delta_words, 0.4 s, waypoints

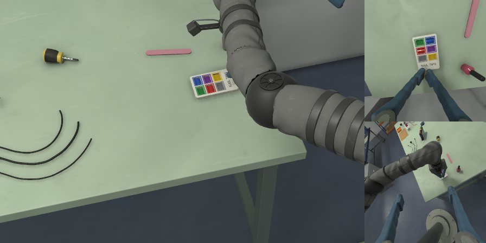R 250 819 931, -65 73 -19, 8 31 95, 124. L 60 1123 982, 0 100 0, 10 0 99, 3. Camera 1177, -5 80 60, 100 6 0

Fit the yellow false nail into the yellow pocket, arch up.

R right 0 tipaway 0 L left 27 down 2 away 12 ccw 16 close 2
